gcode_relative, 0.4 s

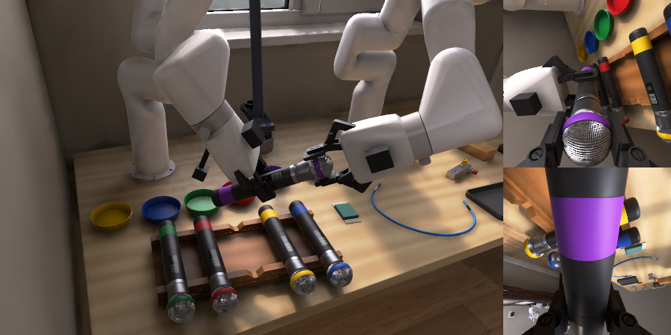R 446 -141 176, 20 56 -80, -90 43 8, 34. L 495 -50 230, -41 -78 -48, 30 38 -88, 46. Camera 1023 -362 585, -81 27 -52, 30 95 4

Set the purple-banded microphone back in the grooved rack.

T1 G91 G1 X0.0 Y0.0 Z0.0 A0.0 B0.0 C0.0 S0.0
T2 G91 G1 X-1.3 Y-2.5 Z-1.6 A-1.9 B-3.6 C-2.4 S56.5
